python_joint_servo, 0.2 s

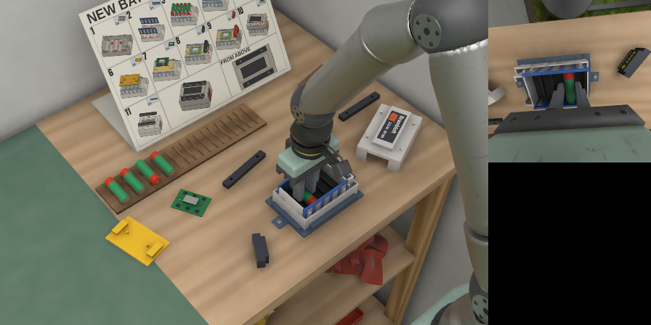R joints 6 28 4 123 -4 29 0, 460 -20 53, 1 0 -100, -1 100 0, 21. Torso joints 525. Base. Camera -104 582 1065, 51 -41 -75, -63 -78 0
arm.servo_j([0.104, 0.491, 0.066, 2.145, -0.064, 0.502, 0.003])
arm.gripper.move(0.021)
torso.move(0.525)
base.move(0.000, 0.000, 0.000)

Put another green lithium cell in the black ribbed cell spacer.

arm.servo_j([0.104, 0.449, 0.071, 2.131, -0.058, 0.559, 0.002])
